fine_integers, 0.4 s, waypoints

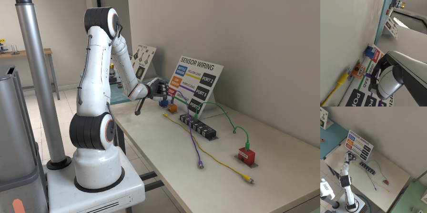R 576 428 81, 92 -20 -34, 21 98 0, 0, tips 24 55 155, 28 74 157, 9 62 97, -14 59 87, -30 57 78. Base. Camera -37 -744 529, 38 85 -35, 90 -43 -4
57563,42786,8133,1999,19045,-1403,0,2436,5450,15467,2771,7421,15669,888,6214,9732,-1371,5862,8663,-3042,5660,7826,0,0,0

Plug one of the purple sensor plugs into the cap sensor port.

57505,42735,7942,2024,19041,-1412,0,2584,6855,14760,2918,6055,14854,899,6262,9400,-1428,5944,8357,-3010,5777,7549,-23,-7,-4
